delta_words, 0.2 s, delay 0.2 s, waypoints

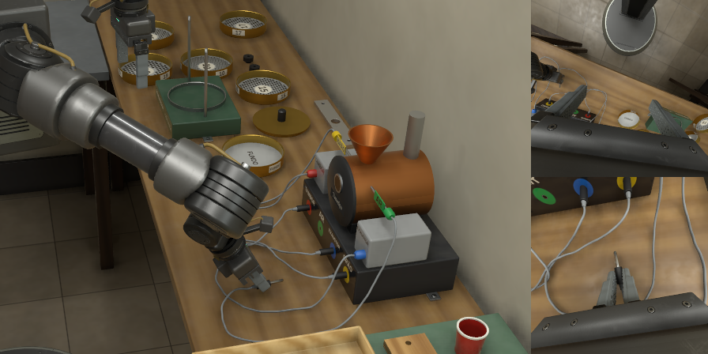R 47 1130 1363, 51 84 20, 38 0 -93, 12. L -224 780 1577, 0 100 0, -43 0 90, 110. Camera 1159, 3 54 84, 100 -5 0

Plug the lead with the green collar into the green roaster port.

R right 23 up 44 away 52 cw 1 close 12 L left 1
